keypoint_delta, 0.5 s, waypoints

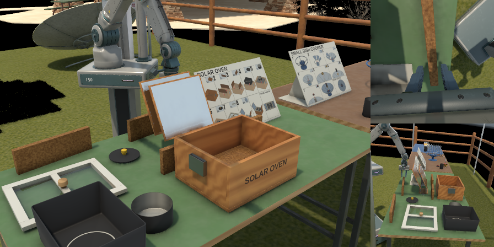R -70 532 1534, -1 100 1, -69 -1 72, 34. Base. Camera 656, -1 39 92, 100 2 0

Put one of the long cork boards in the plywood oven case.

R451517457501500499502501500
